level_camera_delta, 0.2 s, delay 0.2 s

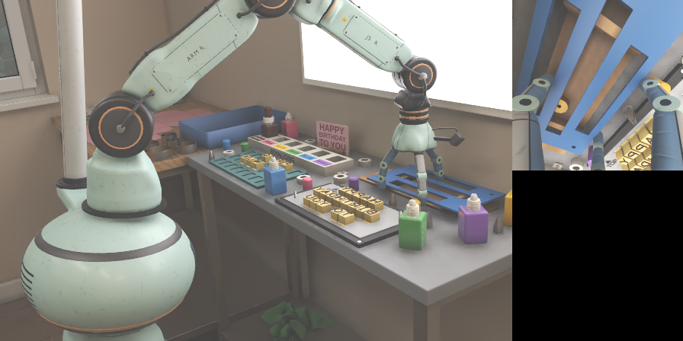R 311 442 1128, 0 100 0, -88 0 -48, 130, tips 0 -76 148, 61 36 149, -61 37 149. Base. Camera 471, -3 31 95, 100 9 0

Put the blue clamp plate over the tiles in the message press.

R498483499500499500484t500511502i495493501m504493501 B500500500
